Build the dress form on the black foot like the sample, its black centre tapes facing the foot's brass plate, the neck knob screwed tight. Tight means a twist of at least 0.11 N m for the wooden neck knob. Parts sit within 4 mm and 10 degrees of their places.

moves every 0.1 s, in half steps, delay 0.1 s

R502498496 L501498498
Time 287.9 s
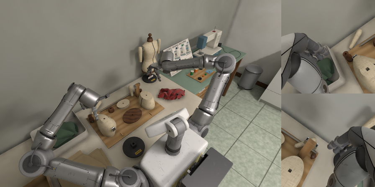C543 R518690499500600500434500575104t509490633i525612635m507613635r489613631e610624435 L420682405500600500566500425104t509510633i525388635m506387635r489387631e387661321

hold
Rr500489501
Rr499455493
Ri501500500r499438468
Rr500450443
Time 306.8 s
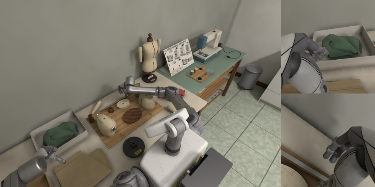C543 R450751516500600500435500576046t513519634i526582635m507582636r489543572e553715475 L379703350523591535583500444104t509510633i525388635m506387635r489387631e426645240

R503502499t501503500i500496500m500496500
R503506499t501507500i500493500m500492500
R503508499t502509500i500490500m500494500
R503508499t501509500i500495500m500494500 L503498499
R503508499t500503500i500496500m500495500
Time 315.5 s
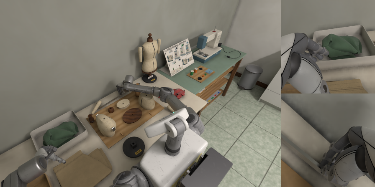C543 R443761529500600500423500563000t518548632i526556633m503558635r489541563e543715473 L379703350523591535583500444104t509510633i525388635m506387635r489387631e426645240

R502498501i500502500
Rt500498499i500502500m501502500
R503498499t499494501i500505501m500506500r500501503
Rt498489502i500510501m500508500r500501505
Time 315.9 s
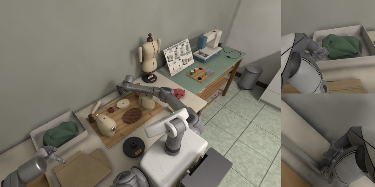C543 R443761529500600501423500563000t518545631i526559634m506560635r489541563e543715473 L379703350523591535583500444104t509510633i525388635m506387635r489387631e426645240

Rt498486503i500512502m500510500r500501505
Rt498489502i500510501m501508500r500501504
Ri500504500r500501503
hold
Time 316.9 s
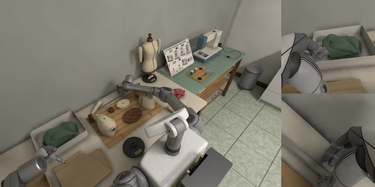C543 R443760529500600501423500563027t515529634i526572635m507572635r489543571e543715473 L379703350523591535583500444104t509510633i525388635m506387635r489387631e426645240

R483478481500508500500
R479484475500514500500
R478492474500516500500
R482496479500514500500
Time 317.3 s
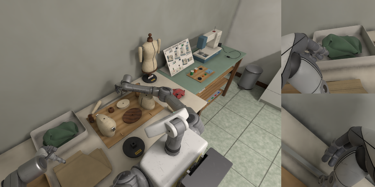C543 R440757526500600501426500567027t515529634i526572635m507572635r489543571e540714473 L379703350523591535583500444104t509510633i525388635m506387635r489387631e426645240

R489498487500510500500
hold
hold
hold
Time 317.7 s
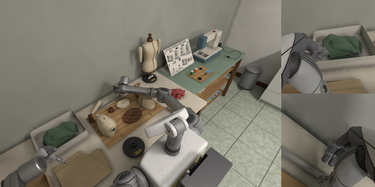C543 R437756523500600501431500573027t515529634i526572635m507572635r489543571e537715472 L379703350523591535583500444104t509510633i525388635m506387635r489387631e426645240

R505516496497500501500
R506532494
R505538496
R503530499
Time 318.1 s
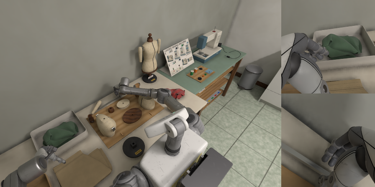C543 R437761522500600499431501573027t515529634i526572635m507572635r489543571e538717471 L379703350523591535583500444104t509510633i525388635m506387635r489387631e426645240

R503518499
hold
hold
hold
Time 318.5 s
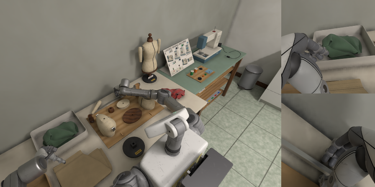C543 R437763522500600500431500573026t515529634i526572635m507572635r489543571e538718470 L379703350523591535583500444104t509510633i525388635m506387635r489387631e426645240

Rt500507499i499497499m500497499r500501499
Rt501516496i499493498m499493497r500500497
Rt502525492i498488497m499489496r500500497
Rt502521493m499491497r500500497
Rt500512495i499492498m500493498r500500497
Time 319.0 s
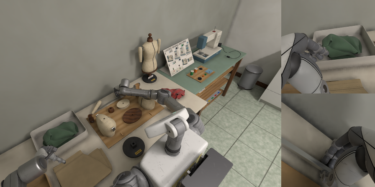C543 R437763522500600499431500573007t518543631i525566633m506565632r489543568e537718470 L379703350523591535583500444104t509510633i525388635m506387635r489387631e426645240

Rt500512496m500493498r500500497
Rt500513496i499492498m500492498r500501497
Rt500514495i499491498m500492497r500501497
Rt500515494i499491498m500491497r500501497
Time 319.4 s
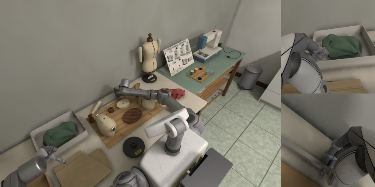C543 R437763522500600500431500573005t518543631i524564634m506564633r489544564e538719470 L379703350523591535583500444104t509510633i525388635m506387635r489387631e426645240

Rt501516494i499490497
Rt501516494m499491497r500501498
Rr500497501
Rr500497501
hold
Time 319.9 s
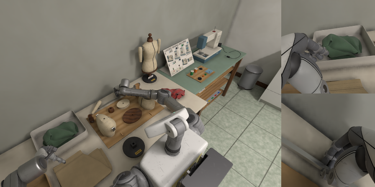C543 R437763522500600500431500573005t517543632i525564634m506563634r489543562e538719470 L379703350523591535583500444104t509510633i525388635m506387635r489387631e426645240

Rm500491496r500498501
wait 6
R507498499
R511490501
R512478502
R512464502e504478509
